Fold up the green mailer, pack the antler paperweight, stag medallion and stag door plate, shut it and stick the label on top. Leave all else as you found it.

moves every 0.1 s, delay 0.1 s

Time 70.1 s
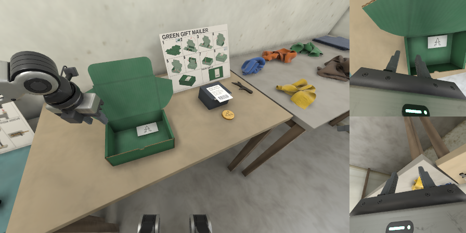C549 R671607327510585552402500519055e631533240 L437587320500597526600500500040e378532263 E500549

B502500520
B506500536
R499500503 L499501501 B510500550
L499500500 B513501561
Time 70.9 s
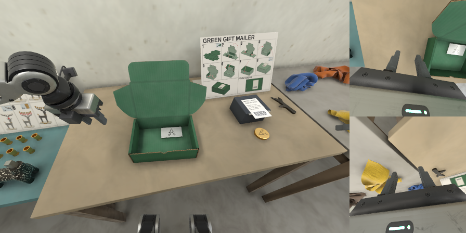C549 R671607328510585552402500519055e632534237 L436587320500597526600500500040e379532265 E500549

B513501558
R501499499 B510501546
B506500531
R501499498 L501500500 B503500515
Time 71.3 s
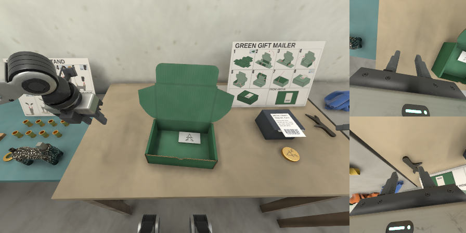C549 R671606328511585552402500520055e632534241 L436587320500597526600500500040e378532263 E500549

R502500497 L502500500
hold
hold
hold
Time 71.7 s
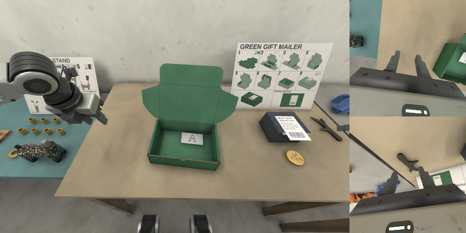C549 R671606327511585552402500520055e631533241 L437587320500597526600500500040e378532264 E500549

hold
R503512506
R506524512500501500500
R506528515
R505523514
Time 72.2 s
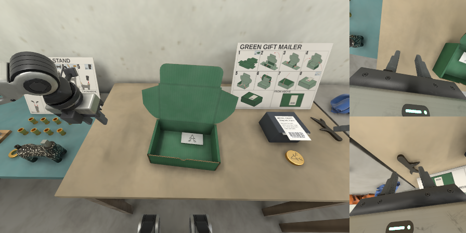C549 R673614331511585552402500520055e630540247 L437587320500597526600500500040e378532263 E500549

R502517510
R501512507
R501507504
R501504503
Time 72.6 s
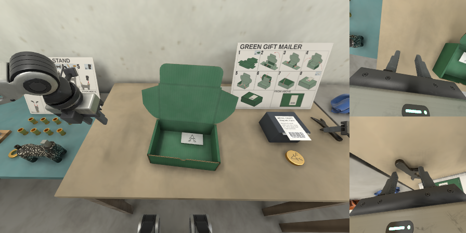C549 R674620335511585552402500520055e628545253 L437587320500597526600500500040e378532264 E500549

hold
hold
hold
R500501500500500500460
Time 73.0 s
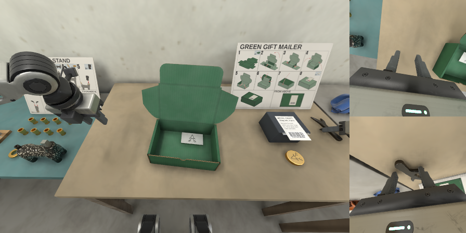C549 R674620335511585552402500520055e628546254 L437587320500597526600500500040e378532264 E500549

R500501500500500500460
R501501500500500500460
hold
R500502500
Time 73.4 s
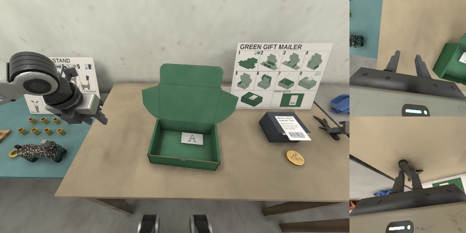C549 R674620335511584552402500520018e628546254 L437587320500597526600500500040e378532264 E500549

hold
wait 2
R500497500
R500489500
R500478500
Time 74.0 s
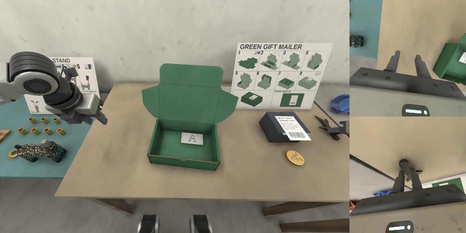C549 R674618335511585552402500520018e628544253 L437587320500597526600500500040e378532264 E500549

R498469498499497500500
R489464491497485500500
R479463482494471501500
R467465478493462501500
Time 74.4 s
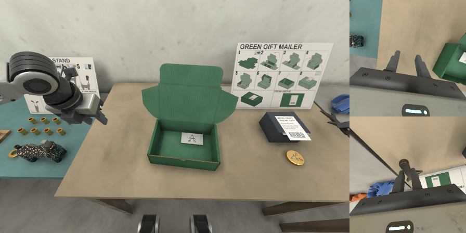C549 R670604331500587549400500499018e630537246 L437587320500597526600500500040e378532264 E500549

R457468478494459501500
R450473480496458501500
R446476481497458501500
R442480483498458501500
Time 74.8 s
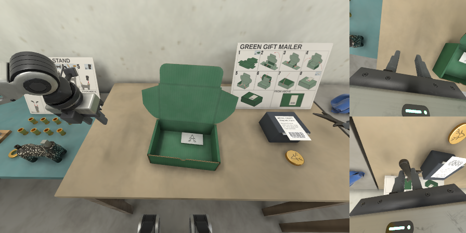C549 R650592322474590534418498443018e632531240 L437587320500597526600500500040e378532264 E500549

R440484485499458500500
R438487486501458500500
R437489487502457501500
R436491488502457501500
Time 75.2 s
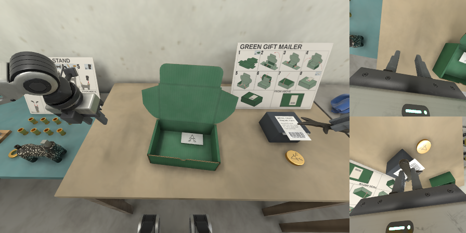C549 R624586316460590514466499406018e632529238 L437587320500597526600500500040e378532264 E500549

R436493490502458501500
R437495490503458500500
R437496491503458501500
R438498492503459501500e496513528
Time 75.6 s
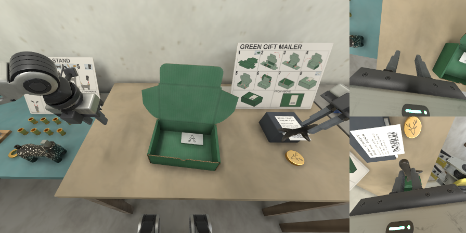C549 R594584311459590488534504406018e631534245 L437587320500597526600500500040e378532264 E500549

R438499493503459501500
R439500493503459500500
R440502494503459500500
R441503495503460500500
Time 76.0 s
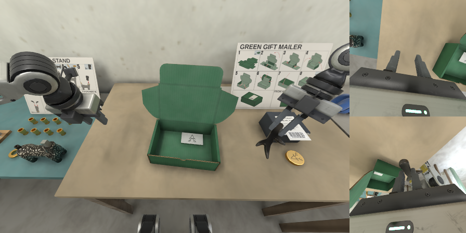C549 R572584308470591473577507437018e626541262 L437587320500597526600500500040e378532264 E500549

R442504496502460500500
R443505497501459500500e462511555
R443506498501459500500e458497554
R445507498501459499500e452482553
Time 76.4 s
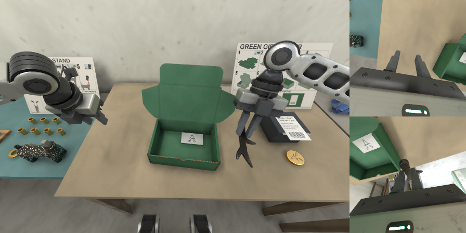C549 R544586306494592462600507501018e610545285 L437587320500597526600500500040e378532264 E500549

R447508499500460498500e444476550
R449509500499460497500e438475544
R451511501498460496500e431475537
R455512502498459495500e428476528
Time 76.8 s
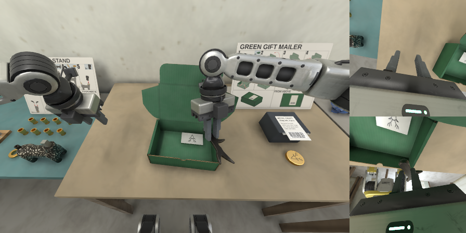C549 R525590306518591463586503551018e583534304 L437587320500597526600500500040e378532264 E500549

R460513503497459494500e426482519
R468514504496460493500e429488510
R476515504496464492500e439486502
R487509503497477495500e462488499
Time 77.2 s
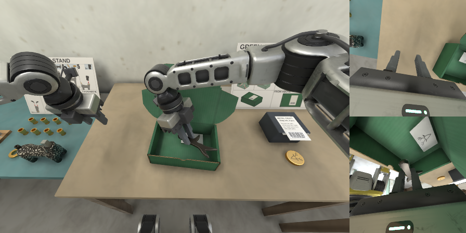C549 R511596308548585479540500592018e554527309 L437586320500597526600500500040e378531264 E500549

R496503501e487495499
R500500501500499500500e499500500
hold
hold
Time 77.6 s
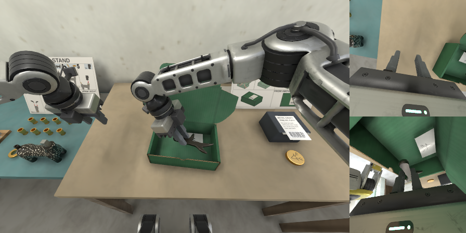C549 R510597308549585480537500593018e550527308 L437587320500597526600500500040e378532264 E500549

R501516499
R502532498
R501540499500499500500
R500538500
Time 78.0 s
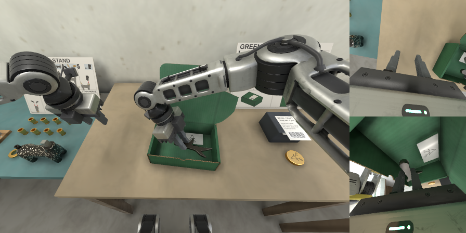C549 R511608308549585480537500593018e549534308 L437587320500597526600500500040e378532264 E500549

R500530500
R500522500e496510498
R500513500
R500508500500500500516
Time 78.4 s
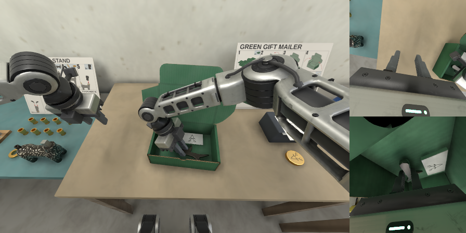C549 R511619308549585481537500593018e547539307 L437587320500597526600500500040e378532264 E500549

hold
hold
hold
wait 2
R500490500
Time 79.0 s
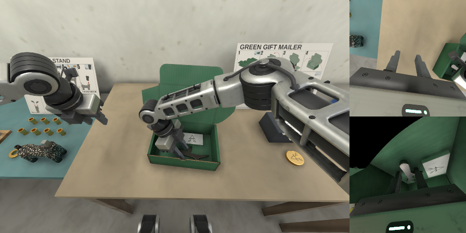C549 R511620308549585481537500593034e547540307 L437587320500597526600500500040e378532264 E500549

R500479500
R500466500
R500459499
R500458500e506473501 Le500501500
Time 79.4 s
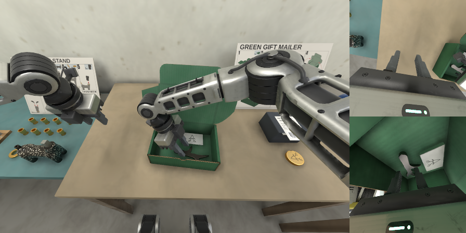C549 R511609308549585481537500593034e550533308 L437587320500597526600500500040e378532264 E500549

R503463499500502500500
R519476497503508502500
R537489496507516505500
R550497500508519506500
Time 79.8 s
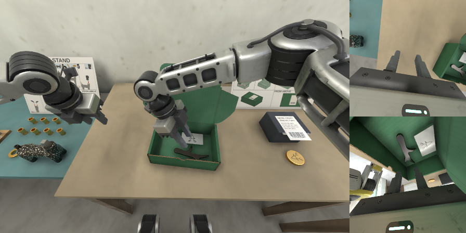C549 R516596307546587480544497590034e563524308 L437587320500597526600500500040e378532264 E500549

R554499505508518506540e568489486
R556499509507517506540e567491479
R556500510507517506540e564495473
R557501512507516505515e557496469
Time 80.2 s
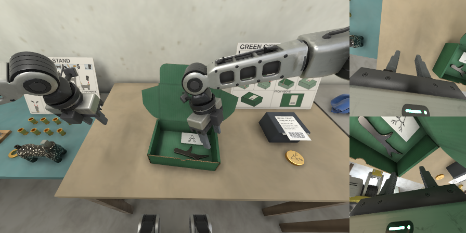C549 R542595310529594481569493572075e591521300 L437587320500597526600500500040e378532264 E500549

R557501513507515504500
R556500514507515505500
R556501515507515505500
R556501516507516505500
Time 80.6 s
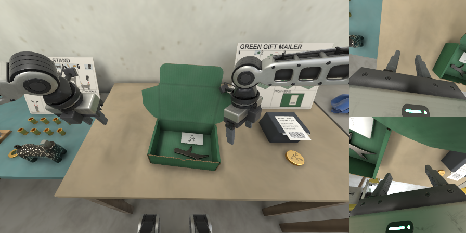C549 R563595315519597484582493556088e612521284 L437587320500597526600500500040e378532264 E500549

R556500517507516505500
R556500517507516505500e523504466
R555501518507516505500
R552501518507516505500
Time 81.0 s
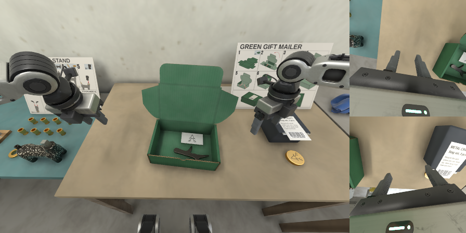C549 R590596324507599492595496531088e623524269 L437587320500597526600500500040e378532264 E500549

R548500518507516505500
R539499518506513504500
R529499515504508502500
R515499509502504501500
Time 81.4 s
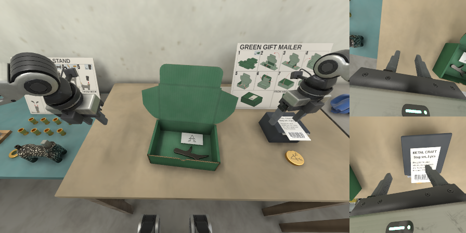C549 R606596331500600499599500514088e626526264 L437587320500597526600500500040e378532264 E500549

hold
R500500501
hold
hold
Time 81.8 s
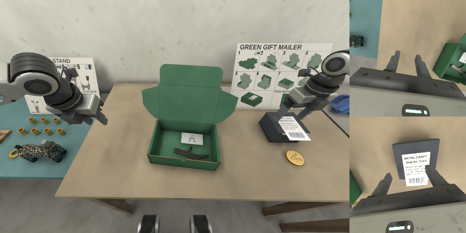C549 R608596332500600500599500512088e626526264 L437587320500597526600500500040e378532264 E500549

B500500499
B498500491
B494500477
R501500499 L501500500 B490500460
B487501446
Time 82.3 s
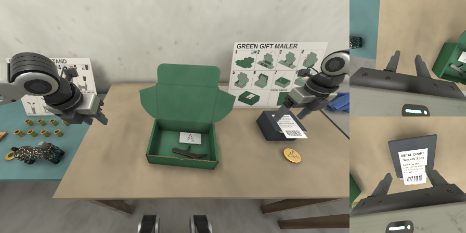C549 R608596332500600500599500512088e626526263 L437587320500597526600500500040e378532264 E500549

R501500499 L501500500 B485501436
R500499499 B484501431
B483501430
R501500499 B484501433
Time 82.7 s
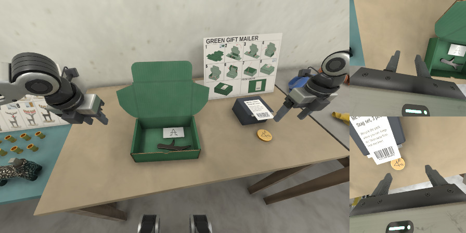C549 R608596332500600500599500512088e627526259 L437587320500597526600500500040e379532266 E500549

R500500500 L500500500 B486501441
B489501453
B492500467
R499500501 L499500500 B496500483
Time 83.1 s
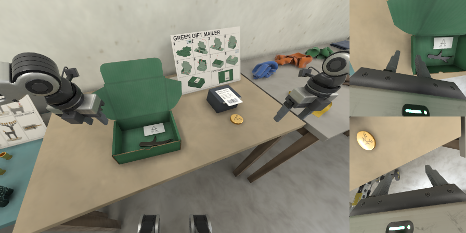C549 R608596332500600500599500512088e626526262 L437587320500597526600500500040e379532265 E500549

R498500501 L499500500 B493500499
L498500500 B481500510
R499499499 B467499515
L500498497 B459499517
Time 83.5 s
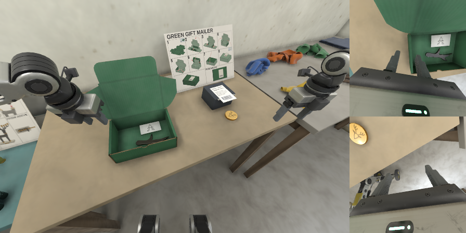C549 R608596332500600500599500512088e626526263 L437587320500597526600500500040e378532263 E500549

B463500515
B477500510
B495500508
B510500518
